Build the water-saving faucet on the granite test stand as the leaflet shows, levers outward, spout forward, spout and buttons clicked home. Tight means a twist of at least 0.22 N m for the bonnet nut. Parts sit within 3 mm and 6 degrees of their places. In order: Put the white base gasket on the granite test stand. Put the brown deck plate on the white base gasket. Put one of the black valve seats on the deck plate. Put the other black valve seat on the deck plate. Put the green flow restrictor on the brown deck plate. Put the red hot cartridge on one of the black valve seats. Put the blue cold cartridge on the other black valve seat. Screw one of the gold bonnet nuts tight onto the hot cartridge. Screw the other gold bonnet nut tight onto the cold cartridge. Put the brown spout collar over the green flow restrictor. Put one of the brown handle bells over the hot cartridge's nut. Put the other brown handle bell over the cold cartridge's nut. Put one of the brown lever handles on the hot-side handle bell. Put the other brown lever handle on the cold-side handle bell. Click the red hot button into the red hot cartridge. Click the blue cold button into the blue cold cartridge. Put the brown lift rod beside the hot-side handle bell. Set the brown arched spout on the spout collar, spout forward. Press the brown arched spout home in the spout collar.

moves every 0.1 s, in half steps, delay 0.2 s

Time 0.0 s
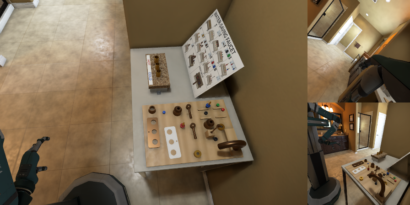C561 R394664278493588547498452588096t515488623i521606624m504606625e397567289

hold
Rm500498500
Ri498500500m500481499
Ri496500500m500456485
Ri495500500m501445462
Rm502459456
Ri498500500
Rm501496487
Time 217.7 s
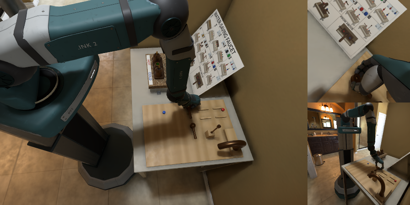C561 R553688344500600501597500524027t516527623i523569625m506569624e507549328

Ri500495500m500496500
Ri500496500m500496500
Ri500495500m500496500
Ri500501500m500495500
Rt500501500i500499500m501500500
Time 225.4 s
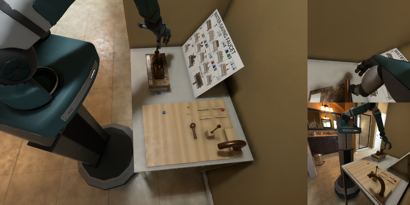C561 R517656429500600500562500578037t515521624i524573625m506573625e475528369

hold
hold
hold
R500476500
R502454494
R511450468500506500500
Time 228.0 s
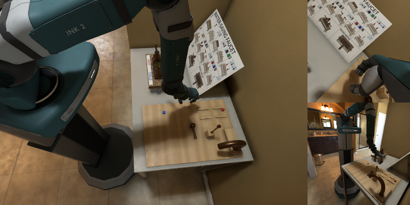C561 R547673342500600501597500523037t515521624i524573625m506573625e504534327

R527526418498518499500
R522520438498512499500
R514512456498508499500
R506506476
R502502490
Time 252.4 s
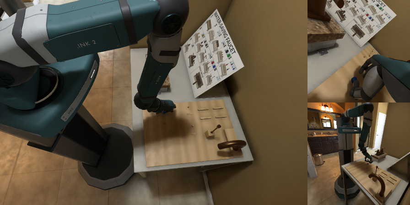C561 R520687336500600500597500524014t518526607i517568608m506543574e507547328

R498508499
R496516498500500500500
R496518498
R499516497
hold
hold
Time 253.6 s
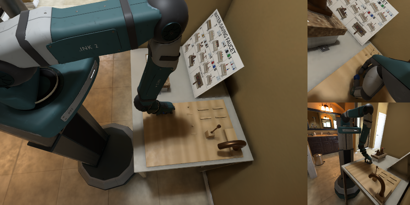C561 R519691335500600500597500524009t518530607i517565608m506543574e508551328

Rt500502500i500495500
Rt500503500i500495500
Rt500501500i500499500
Rt500501498i500498498m500500499
Rt501502498i501497498m500500497
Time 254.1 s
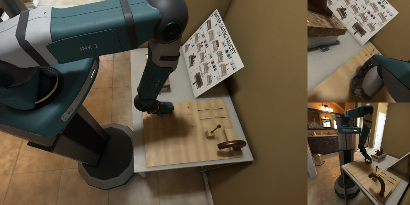C561 R520691335500600500597500524004t517532607i518558609m506543574e508551328

R500488500i501497498
R500466500t500503499i501496499m500500497
R498444504m500500497
R500430506500498500500m500500497
R498422514500496500500m500500497
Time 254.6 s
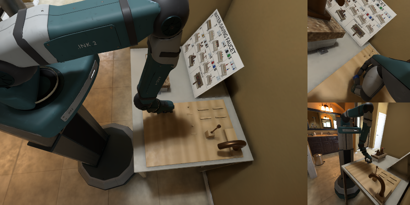C561 R520686335500600500597500524003t518533606i519558608m507543571e507548328

R497418523500494500500
R495418533500490500500m500500497
R492420544500486500500
R490428561500482500500
R488438575500480500500i501495497m500501498
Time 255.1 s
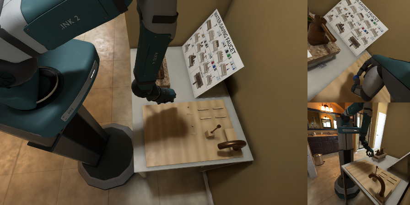C561 R519666341500600500595500530003t518533607i519558609m507543566e501527330

R487452588500476500500
R485464600499474502500
R484474606501474503500
R483480608502476501500
R483486603502476501500
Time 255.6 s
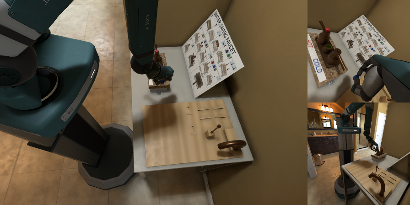C561 R516652362500600500587500549003t518533607i519558609m507544564e488513340

R485492593500480500500
R487500573500484500500
R489508547500490500500
R493510527
R497506512502498501500
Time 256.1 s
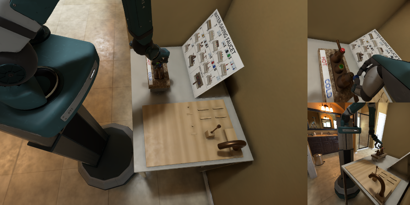C561 R513650384500600500577500563003t518533607i519558609m507544564e480511351

hold
hold
hold
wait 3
R501506498m500500501
R502512496500500500500m500500502
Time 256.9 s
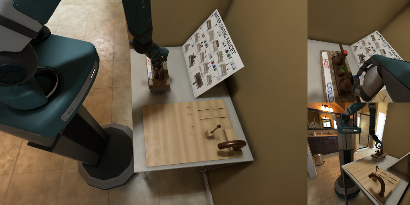C561 R512652386500600500577500564003t518533607i519558609m507544564e479513353

R502516496
R501514498m500500502
R501514498
R503514499
hold
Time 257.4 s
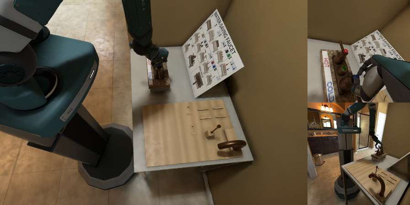C561 R512653386500600500577500564003t518533606i519559607m507544566e480514354

Rm500499502
R498502499
R500500500
hold
hold
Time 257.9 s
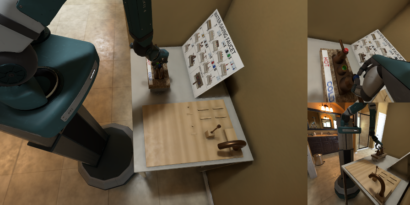C561 R513654386500600500577500564003t518533607i519558608m507543568e481515354

hold
Ri500496498
Rt500501499i500498499
Rt500499500i500501500
Rt500497501i500503500
Rt500494501i500505500
Rt500493500i499507500m500500502
Rt500497499m500500504
Rm500500504
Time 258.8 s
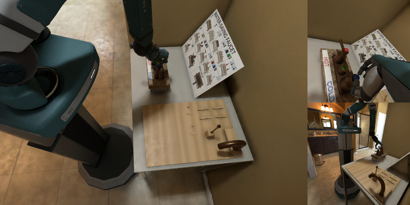C561 R512655386500600500577500564009t517529607i519562608m507543569e481515354

Rm500500503
R500490500
R498482499m500500501
R498484499
R499492497
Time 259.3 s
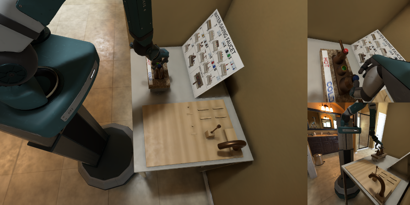C561 R513653386500600500577500564013t517527606i518566608m507543573e481515354

hold
hold
R500500500
Rt500499503i499503504m500500503
Rt501491512i499513514m499502518
Rt502476517i502528517m498521540
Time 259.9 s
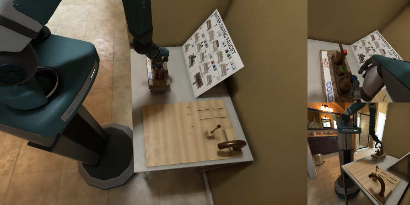C561 R512652386500600500577500564013t517527606i518566608m507543574e480513353

Rt499470514i503533510m499545546
Rt500472505i505524502m501554532
Rt498484500i505511499
Rt498492499i504504500m501524501
Rt497496499
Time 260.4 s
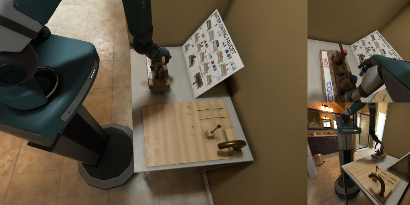C561 R512652386500600500577500564080t518497625i520602625m505582625e480513353

hold
Rt499505501i500496501m500498499
R511490485500506500500t500516501i500488500m500489499
R525480467500510500500t500516501i500489500m500489500
R544478442500518500500t500512500m500488500
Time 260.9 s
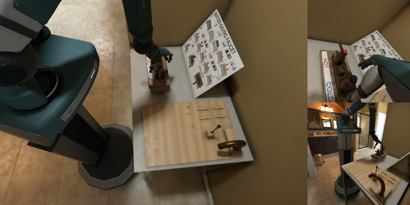C561 R512652386500600500577500564096t515489623i523603625m506605626e480513353

R561484421500524500500t500511500i500491499m500488500
R571490408500528500500t500513500i500488500m500488500
R572492404500528500500t500513500i500488500m500488500
R573494403500528500500t500511500i500488500m500488500
R573494403501528498500t500509500i500488500m500488500
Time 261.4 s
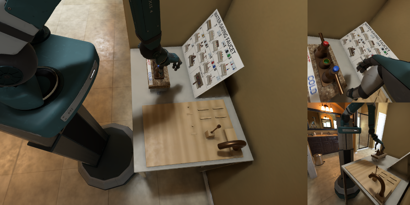C561 R524648371499600500586500550059t515511625i523585625m506586625e484509343

R573496403499526497500t500499500i500499500m500499500
R573496403498526499500t501511498i500495499m500495499
R573496403498524499500t500501500i500498500m500498500
R572496400498524499500t501513497i500492499m500492498
R572496400500524500500t499499501i500499501m500499501
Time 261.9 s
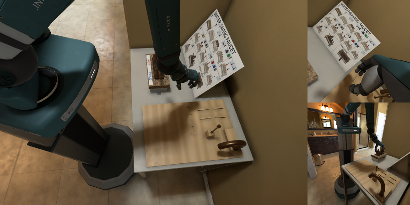C561 R542647347500600501596500528037t515522624i523573625m506574625e491510328

R571496402500522500500t500506499i500497500m500497500
R570498404498522499500t499495501i500501500m500500501
R570500404498520499500
R564504409498518499500
R557506420499516497500
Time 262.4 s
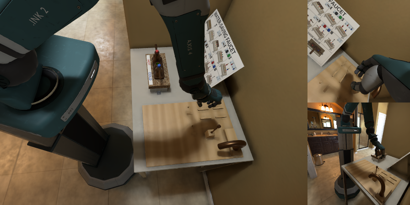C561 R561646323500600501600500508023t515530624i523568625m506568625e496513314

R541510439501512498500
R527514461
R513512479498502499500
hold
hold
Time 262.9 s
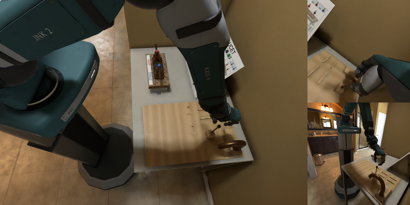C561 R574648306500600501600500496028t515525624i523569625m506569625e500519305

hold
hold
R501516498
R502534496500502500500
R502548496
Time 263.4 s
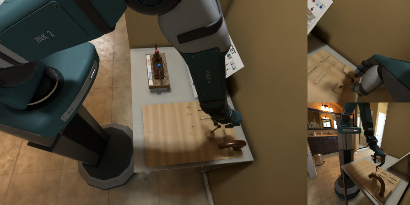C561 R574649305500600500600500496028t515525624i523569625m506569625e501520304

R499550497
R498542499500500500500
R497530501
R500514500
hold
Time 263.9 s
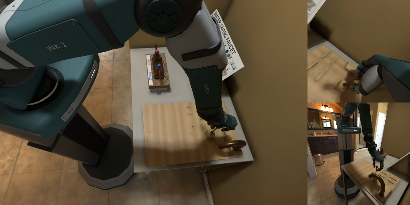C561 R574659305500600500600500495028t515525624i523569625m506569625e504528304

hold
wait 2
Rt500505500i500496500m500494500
Rt500510500i500490500m500489500
Rt500507500i500492500m500496500
Ri500499500m500499499
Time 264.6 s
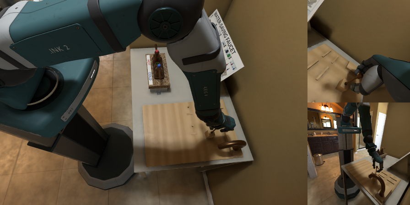C561 R574661305500600500600500495027t515526624i523568625m506567625e505530304

Rt500502500i500497500m500497500
Rt500501500i500499500m500497500
Rt500502500
Rt500501500
Rt500503499i500499500m500499499
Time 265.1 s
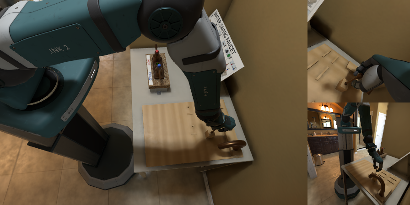C561 R574661305500600500600500495011t515534624i524560625m506559625e505530304

Rt500501500i501500500m500499500
Rt500503500i500499500m500498500
Rt500502500m500499500
Rt500499500i500500501m500501500
Rt500499500i500499500m500501500
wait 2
R500490500
R500480500
R500466500
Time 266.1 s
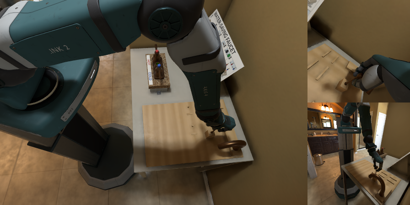C561 R574661305500600500600500495007t515536624i524558625m506558625e505530304

R500458500
R500442500
R500432500t501505498i500498499m500498499
R500424500t501510497i499496499m500496498
R498426504t501512496i499495498m500495497
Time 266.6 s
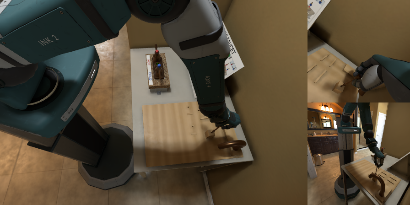C561 R574650305500600500600500495007t515536624i524558625m506558625e502523304

R488434519500496500500t501512496i499494498m500494497
R478446538500492500500m500496499
R463462563499488502500t500505498i499497499
R454476580499484502500t500502499m500499500
R447484591500482500500t500500501i500499500
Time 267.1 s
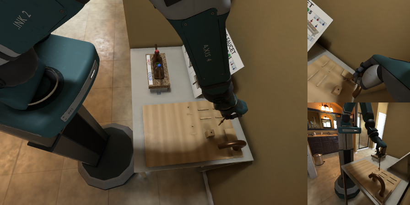C561 R570632312500600500600500500000t516547621i523553623m506554623e492507308

R445486596500480500500t500498501i500501500m500501500
R443488600500478500500t500497502i500501501m500501501
R443490602502478501500t500496501m500502501
R440492603501478503500t500491502i501503501m500504502
R440490603501476503500
